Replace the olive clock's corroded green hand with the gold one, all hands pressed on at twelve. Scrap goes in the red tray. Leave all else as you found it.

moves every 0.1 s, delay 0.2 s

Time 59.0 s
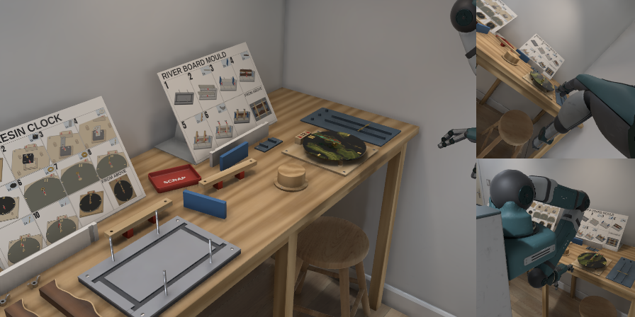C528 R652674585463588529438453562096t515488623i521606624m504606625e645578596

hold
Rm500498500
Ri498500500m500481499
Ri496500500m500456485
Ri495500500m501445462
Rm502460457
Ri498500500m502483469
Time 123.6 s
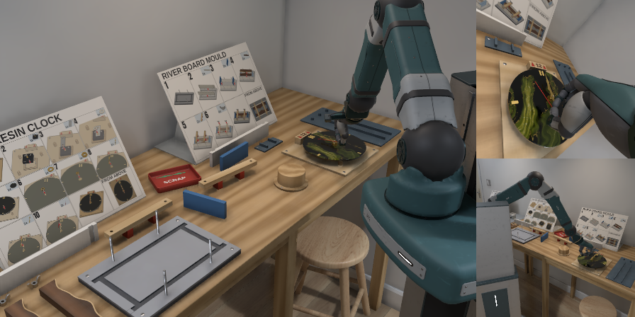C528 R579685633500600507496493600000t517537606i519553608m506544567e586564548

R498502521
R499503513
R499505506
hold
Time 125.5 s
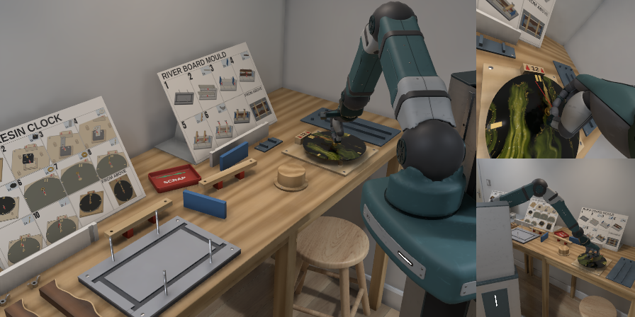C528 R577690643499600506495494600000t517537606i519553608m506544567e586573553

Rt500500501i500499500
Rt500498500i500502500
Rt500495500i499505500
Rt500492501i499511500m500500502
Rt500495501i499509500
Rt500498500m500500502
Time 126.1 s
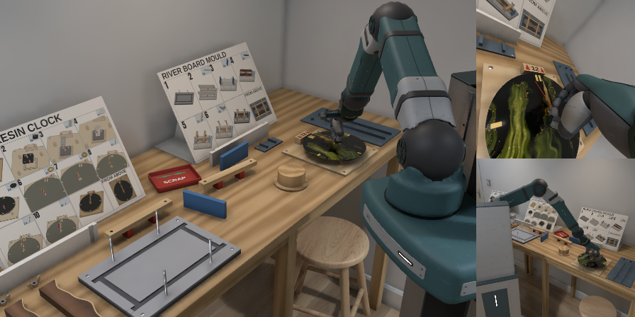C528 R577690643499600506495494600000t517535606i519555608m506544567e586573553

Rm500500505
hold
R500497500
R500495500
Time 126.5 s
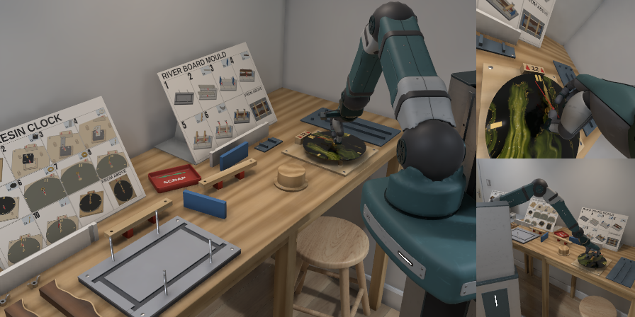C528 R577690643499600506495494600008t517530607i518564608m506544571e586573553

R500493499m500500501
R500494499
R500496500
hold
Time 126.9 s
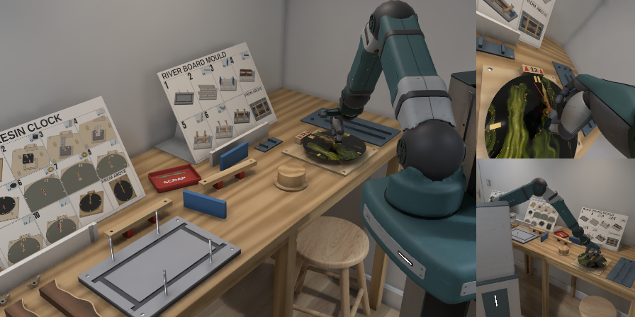C528 R577688643499600506495494600008t517530607i518564608m506544574e586572552

hold
hold
R492500502500498500500
R484500505500497500500
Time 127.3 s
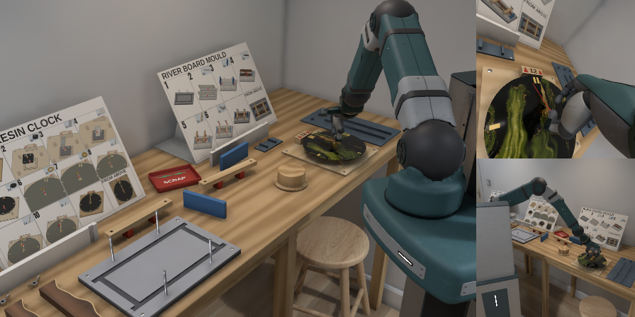C528 R577687643499600506495494600009t517530607i518564608m506544574e586571552

R475500508500496500500
R471500510500495500500
R472501510500495500500
R476503508500496500500
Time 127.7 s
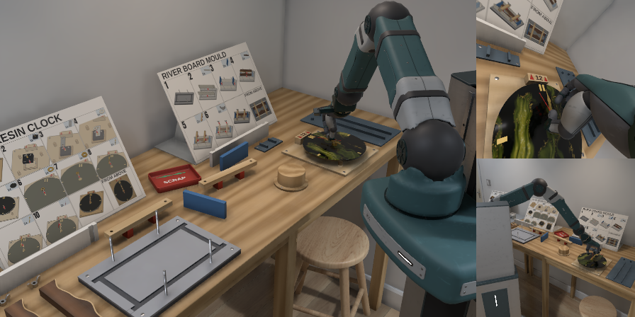C528 R570687646499600506491494599009t517530607i518564608m506544574e583573553

R485508505
R494510503
R500508504
R501502507
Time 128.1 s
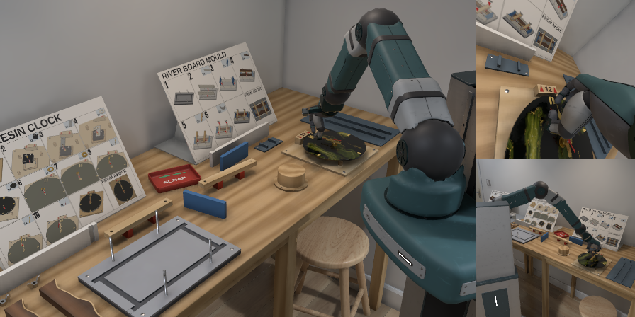C528 R562689649499600505486495599009t517530607i518564608m506544574e579577554

R502500509
R503500510500501500500
R504500509
R504499508500501500500
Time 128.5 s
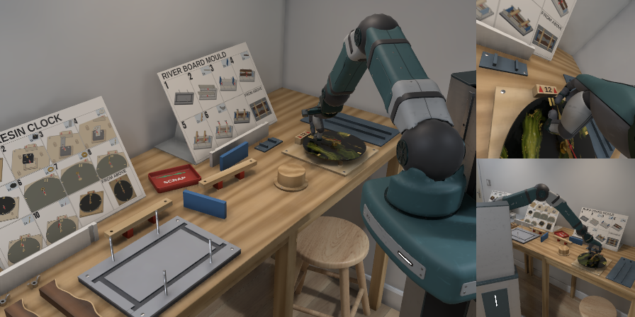C528 R563691652499600505487495599009t517530607i518564608m506544574e579580555

R503500506
R503500504
hold
R501499502
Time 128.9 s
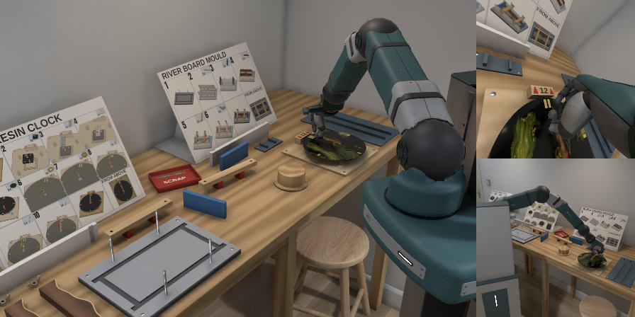C528 R564691655499600505488495599009t517530607i518564608m506544574e580583557

hold
hold
R499500499
R498499497t500501499
R498494497
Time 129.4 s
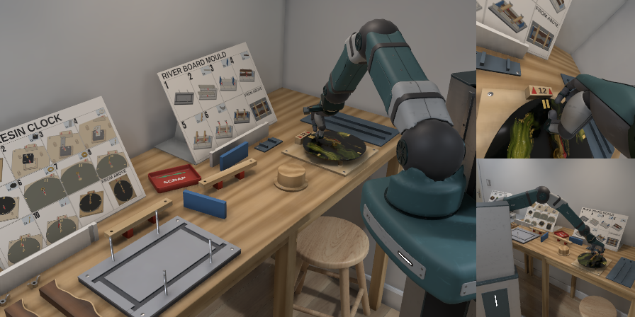C528 R564691655500600505488495599009t518530607i518564608m506544574e580583557

R499489498
R505490495500501500500
R512494492500502500500
R519495490500503500500
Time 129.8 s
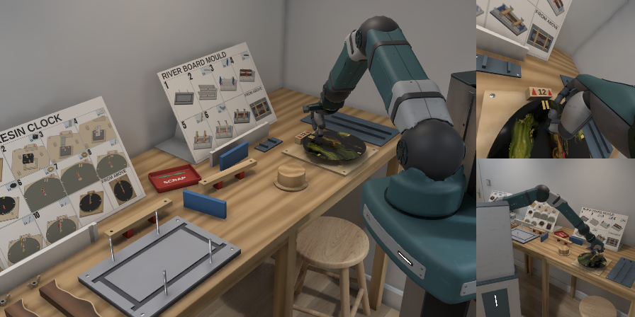C528 R564688654499600505488495599009t518530606i518564608m506544574e580581556

R522496488500503500500
R521496489500503500500
R518497490500503500500
R515499492
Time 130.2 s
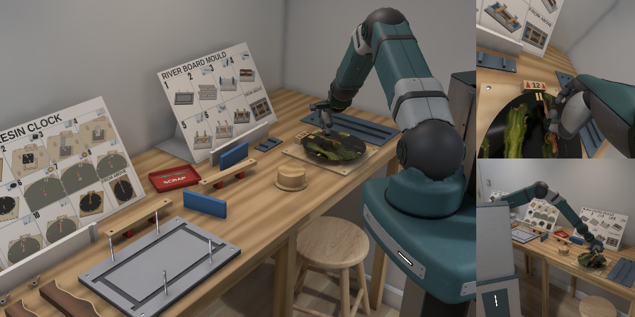C528 R570686651499600506491494599008t518530606i518564608m506544574e583576554

R512503494499502500500
R507504497
R502505499
hold
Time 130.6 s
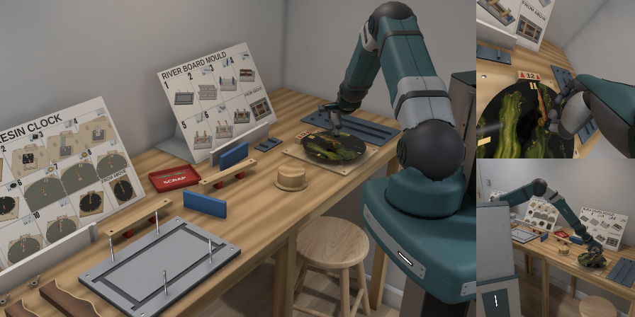C528 R577686647500600506495494600008t518530606i518564608m506544574e585573553

R500501500
hold
hold
R500502500
R500504500
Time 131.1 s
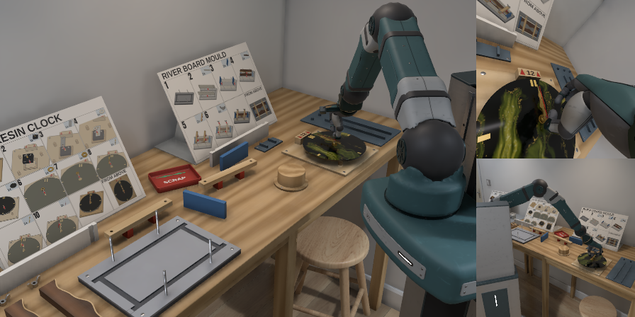C528 R577687647500600505495495600008t518530606i518564608m506544574e586574553

R500505500
R500506500
R500506500
R500506500
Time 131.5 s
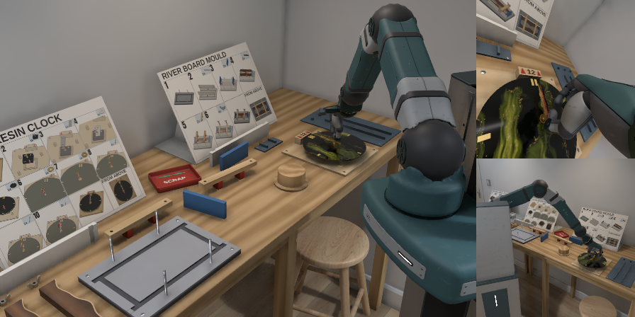C528 R577688647500600505495495600008t518530606i518564608m506544574e586575554

R500506500t500500501
R500508500
R500510500
R500512500
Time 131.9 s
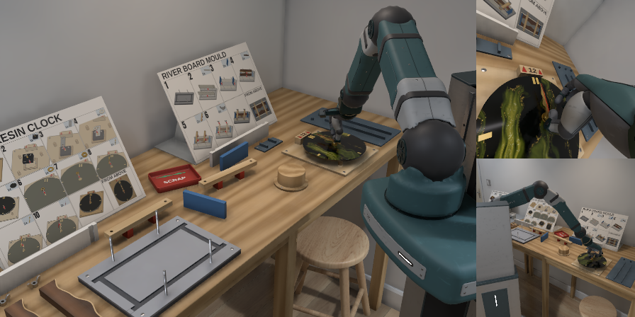C528 R577690647499600505495495600008t518531605i518564608m506544574e586576554

R500500501t500498503
hold
R500501502t500497504
hold
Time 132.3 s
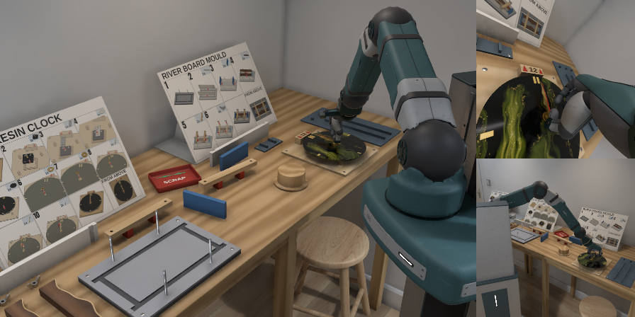C528 R577690646499600505495495600007t517532605i518564608m506544574e586576554

hold
R500503500
R500499499
R500492499
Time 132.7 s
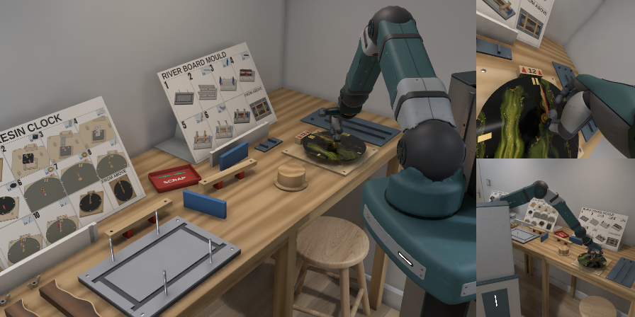C528 R577689647499600505495495600008t517530607i518564608m506544574e586576554

R500482498
R500472495501500500500t500500499
R501468487t499490499i498511499
R502469475t498486501i498515501
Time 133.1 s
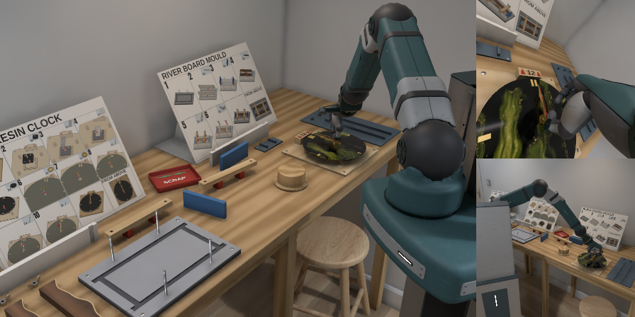C528 R577686647499600505495495600010t517529608i518564608m506544574e586573553

R503473467
R503476464t499493500
R502480467
R502483470
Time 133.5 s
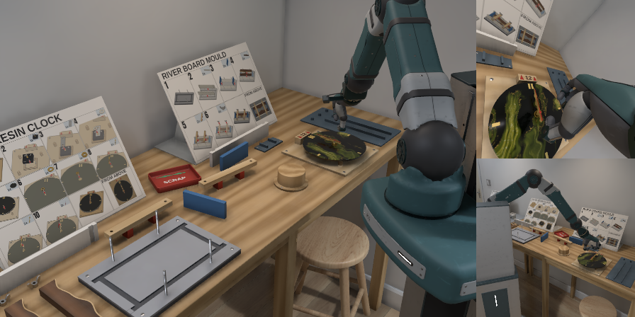C528 R578674638500600506495494600028t516517609i516577609m506544574e586560545

R502486475
R502488478
R501490483
R501492487
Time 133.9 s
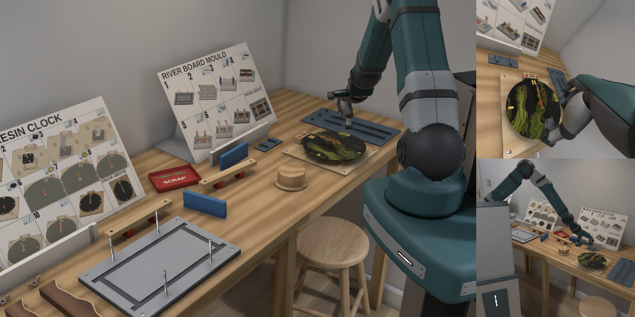C528 R579666625500600507495493600032t516514608i516579609m506544574e587549535

R501495492
R501498496
R500500499
hold
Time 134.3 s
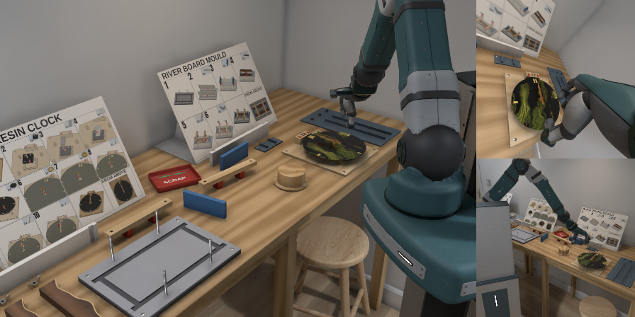C528 R579663620500600506495494600032t516514608i516579609m506544574e587545531

hold
hold
hold
hold
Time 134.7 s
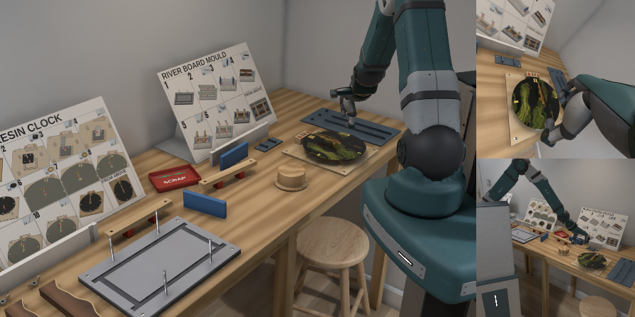C528 R579663619500600506495494600032t516514608i516579609m506544574e587545531

hold
hold
hold
hold
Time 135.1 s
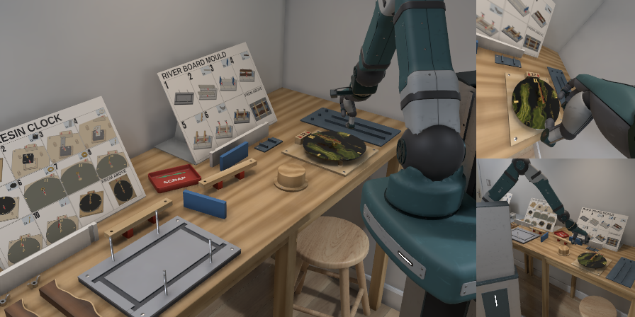C528 R579663619500600506495494600032t516514608i516579609m506544574e587545531

done
